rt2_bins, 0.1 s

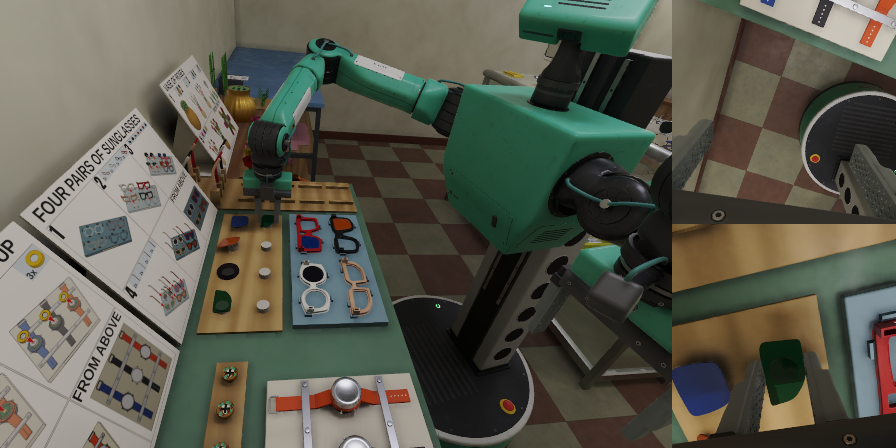R 598 -178 16, 0 -1 -100, -98 22 0, 32. L 367 446 223, 0 0 -100, 0 -100 0, 110. Base. Camera 710 563 524, -31 -77 -57, -95 30 11

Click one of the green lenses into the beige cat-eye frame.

0 124 136 133 128 128 128 200 128 128 128 128 128 128 0 128 128 128
